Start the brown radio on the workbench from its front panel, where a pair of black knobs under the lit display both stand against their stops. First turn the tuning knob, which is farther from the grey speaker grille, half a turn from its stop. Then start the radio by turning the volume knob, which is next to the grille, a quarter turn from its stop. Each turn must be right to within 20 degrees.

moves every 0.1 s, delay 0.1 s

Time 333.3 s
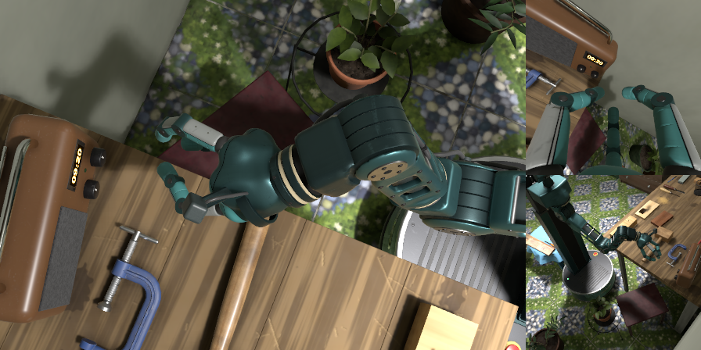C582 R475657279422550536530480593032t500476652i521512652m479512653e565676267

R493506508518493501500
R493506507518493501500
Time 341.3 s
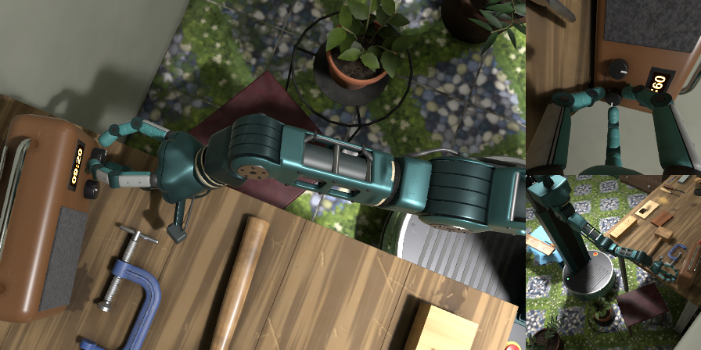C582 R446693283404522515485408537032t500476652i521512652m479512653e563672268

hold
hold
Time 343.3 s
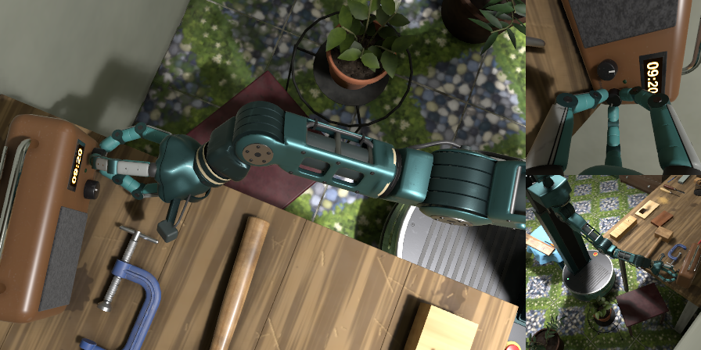C582 R446693282404523515496432573021t500482651i517510651m484509652e564673270

R501500501465508506500t500515492i480488488m522487486
R501500500465509506500m521488486
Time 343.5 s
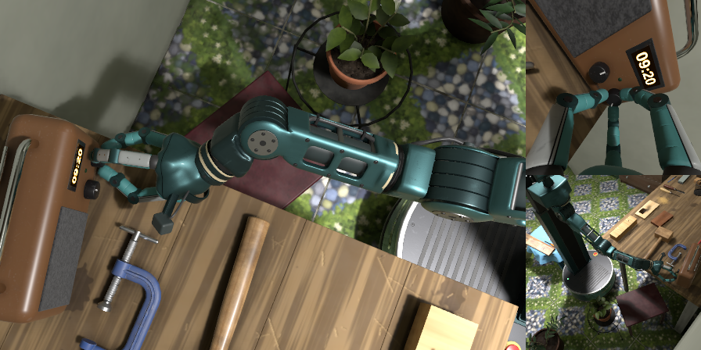C582 R446693282404523515502452588021t500482651i517510651m484510652e565674272

R501500500465509506500m521488487
R500500501465509506500t500514493
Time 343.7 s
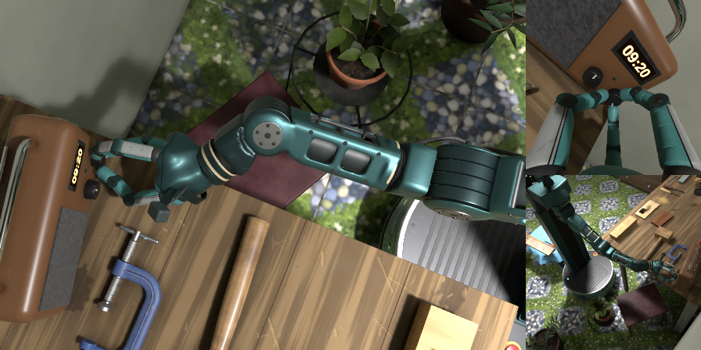C582 R446693282404523515511482598021t500483651i517510651m484509652e567677272

R500500501466508506500t500515493i479488488m522487486
R500500501472507505500
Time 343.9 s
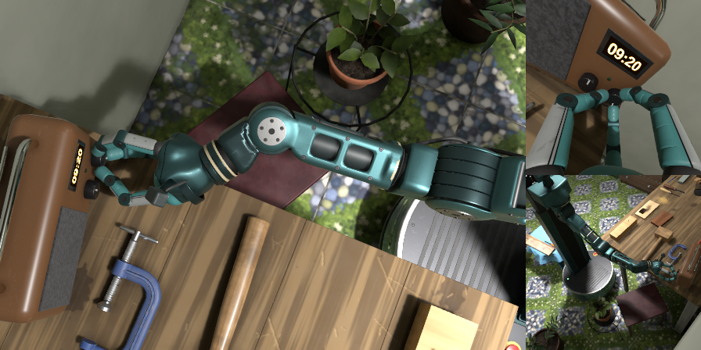C582 R446693282404523515516501599020t500483651i517510651m484509652e567677272

R499501502480505504500t500511495i483491491m518490490
R499501502489503502500t500504498i494497497m506497497
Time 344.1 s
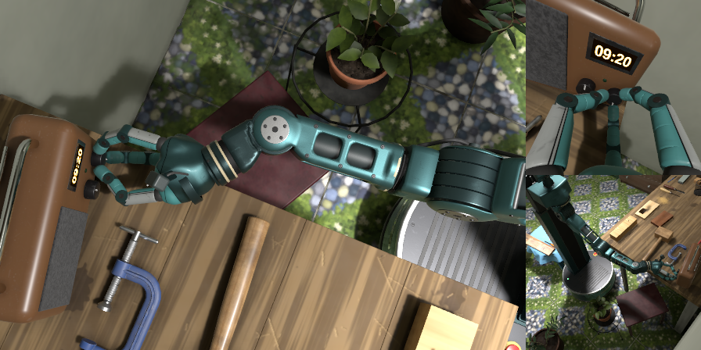C582 R446693282404523515520520596020t500483651i517510652m485509651e568678272

Rt500499500i500500499m499501501
Rt500499500i501501500m498501501
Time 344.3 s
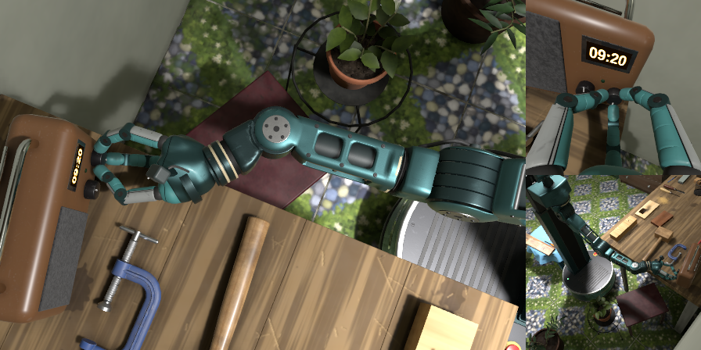C582 R446693282404522515521526594021t500482651i517510652m484509651e568678272

Rt500498500i501501500m497502501
Ri502501500
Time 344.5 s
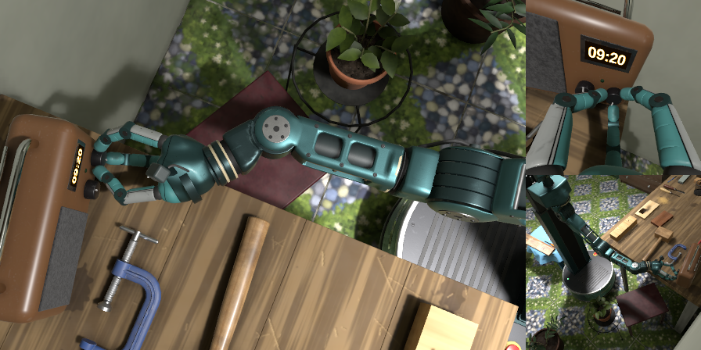C582 R446693283404523515521526594024t500480651i518511652m483510652e568678272

Rm498501500
hold
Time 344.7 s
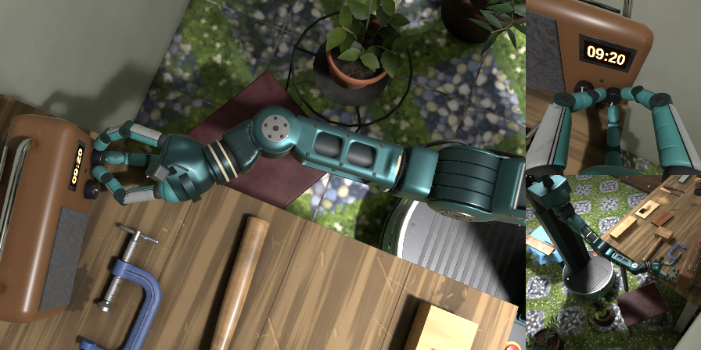C582 R446693283404522515521526594027t500479651i519511652m481511653e568678272

Rt500500499
hold
Rt500501499i499500500
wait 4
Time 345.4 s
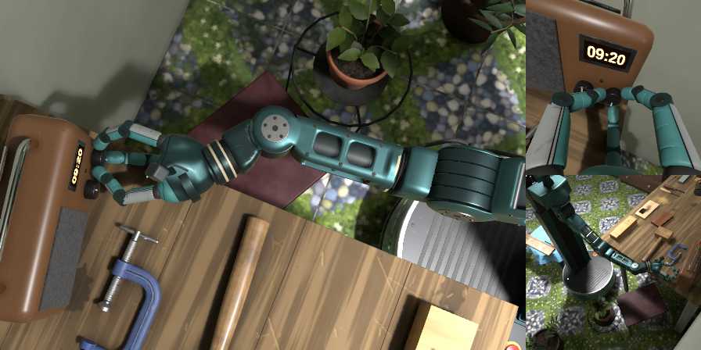C582 R446693283404522516521526594027t500479651i519511652m481511652e568678272

R500499499t500502500
hold
hold
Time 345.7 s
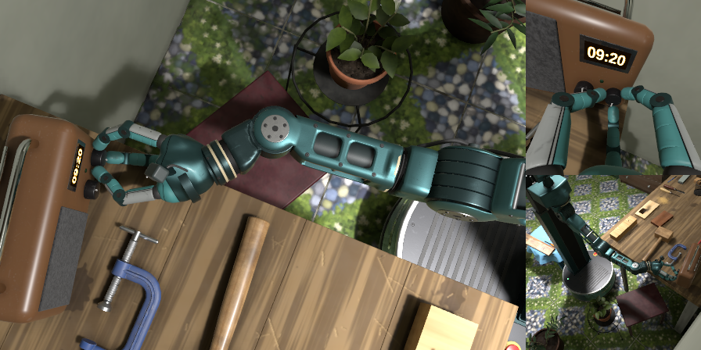C582 R446693283404522515521526594027t500480651i519511652m481511652e568678272

hold
R505498499502500500500
R510497498505499499500
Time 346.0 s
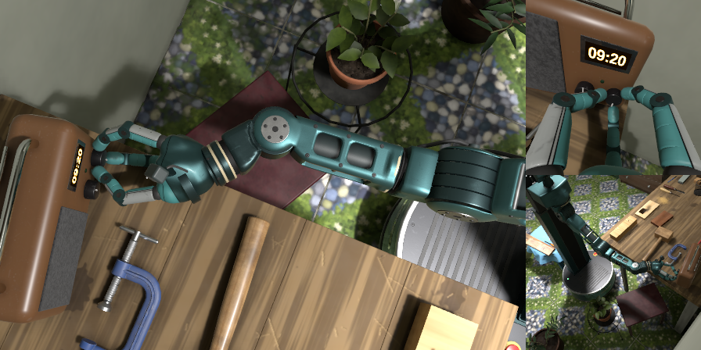C582 R446693282404522516521525594027t500480651i519511652m481511652e569679272

R514494497513497498500
R514491496523495496500t500498501i501500500m499501500
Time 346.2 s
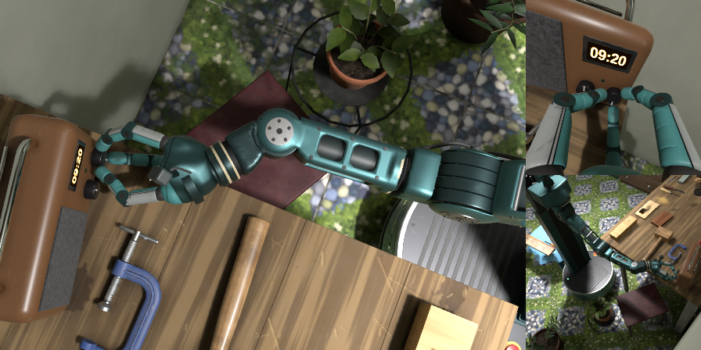C582 R447692282404522516521523595026t500480651i519511652m481511652e570681272

R511491492533493494500t500497501
R507493487541491493500t500496501i502501500m498501500
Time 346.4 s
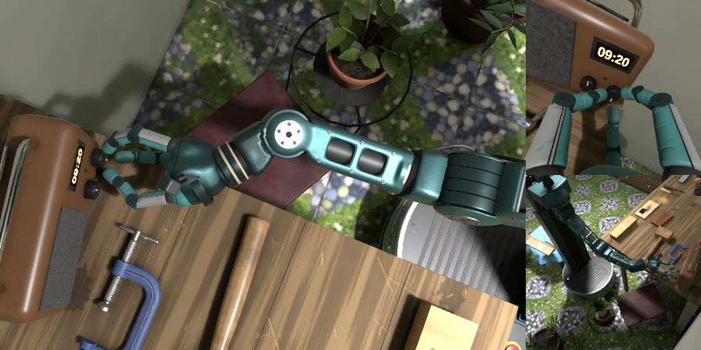C582 R450690281404522516518508598027t500480651i519511652m481511652e572683271

R502496481545491492500t500497501i501501501
R497499477546491491500
